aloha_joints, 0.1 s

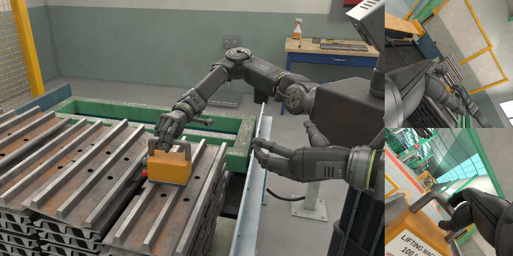R joints 12 99 -21 123 -139 -10 -141, 502 -275 1275, 64 36 -68, 46 53 72, 33, tips 13 16 105, 20 62 105, 5 62 105, -9 33 55, -18 33 50. L joints 48 37 -13 129 -96 61 -75, 430 57 1442, -18 -98 5, -96 18 23, 81, tips 13 10 103, 18 -89 104, 3 -89 105, -11 -90 102, -24 -88 86. Torso joints 891. Camera 800 400 1691, -44 -78 -44, -87 49 0
[0.834, 0.646, -0.228, 2.254, -1.677, 1.073, -1.317, 1.00, 0.013, 0.010, 0.103, 0.018, -0.089, 0.104, 0.003, -0.089, 0.105, -0.011, -0.090, 0.102, -0.024, -0.088, 0.086, 0.204, 1.720, -0.374, 2.140, -2.420, -0.173, -2.453, 0.41, 0.013, 0.016, 0.105, 0.020, 0.062, 0.105, 0.005, 0.062, 0.105, -0.009, 0.033, 0.055, -0.018, 0.033, 0.050, 0.891]

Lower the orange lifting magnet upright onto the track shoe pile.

[0.834, 0.646, -0.227, 2.256, -1.677, 1.073, -1.315, 1.00, 0.013, 0.010, 0.103, 0.018, -0.089, 0.104, 0.003, -0.089, 0.105, -0.011, -0.090, 0.102, -0.024, -0.088, 0.086, 0.365, 1.816, -0.533, 2.174, -2.334, -0.228, -2.481, 0.50, 0.013, 0.010, 0.105, 0.020, 0.068, 0.105, 0.005, 0.068, 0.105, -0.009, 0.033, 0.055, -0.018, 0.033, 0.050, 0.891]
